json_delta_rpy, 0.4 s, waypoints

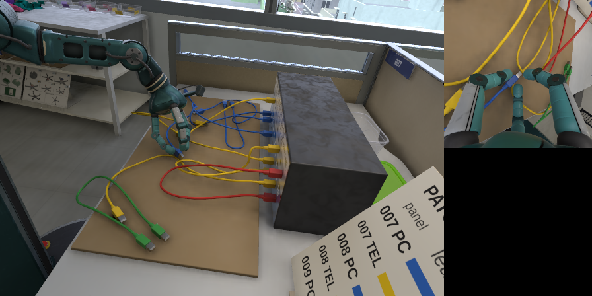R 311 -172 40, -5 -64 -77, -89 -31 32, 25, tips 0 -21 153, 18 10 152, -18 10 153. Base. Camera 35 -687 442, 52 64 -57, 81 -59 7

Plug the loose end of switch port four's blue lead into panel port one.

{"arm": {"position": {"x": 11.0, "y": -0.8, "z": 0.5}, "thumb": {"thumb_x": 0.0, "thumb_y": -0.3, "thumb_z": -0.4}, "index": {"index_x": 0.8, "index_y": 0.4, "index_z": 0.4}, "middle": {"middle_x": -0.4, "middle_y": 0.4, "middle_z": 0.1}}, "base": {"forward": 0.2, "left": 0.0, "turn_left": 0.0}}
